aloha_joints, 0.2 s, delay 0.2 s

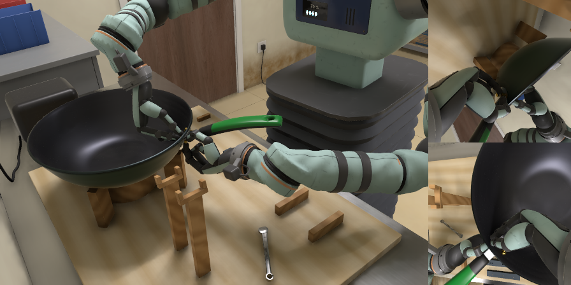R joints 70 40 -56 81 123 -92 128, 507 -32 1018, -42 78 -46, 44 -27 -86, 0, tips 12 34 104, 18 41 105, 3 39 105. L joints 31 24 -30 90 115 -53 127, 495 -23 1005, 17 -86 47, -10 46 88, 3, tips 15 -27 90, 16 -47 91, 6 -36 56. Torso joints 302. Base. Camera 831 484 1397, -52 -65 -56, -75 66 -7
[0.542, 0.412, -0.526, 1.567, 2.008, -0.923, 2.225, 0.03, 0.015, -0.027, 0.090, 0.016, -0.047, 0.091, 0.006, -0.036, 0.056, 1.225, 0.700, -0.981, 1.408, 2.144, -1.600, 2.238, 0.00, 0.012, 0.034, 0.104, 0.018, 0.041, 0.105, 0.003, 0.039, 0.105, 0.302, 0.000, 0.000, 0.000]

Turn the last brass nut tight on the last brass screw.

[0.636, 0.387, -0.560, 1.314, 2.585, -1.235, 2.522, 0.09, 0.015, -0.024, 0.090, 0.015, -0.050, 0.091, 0.006, -0.036, 0.056, 1.224, 0.700, -0.982, 1.412, 2.142, -1.598, 2.240, 0.00, 0.013, 0.040, 0.103, 0.017, 0.037, 0.104, 0.004, 0.039, 0.104, 0.302, 0.000, 0.000, 0.000]
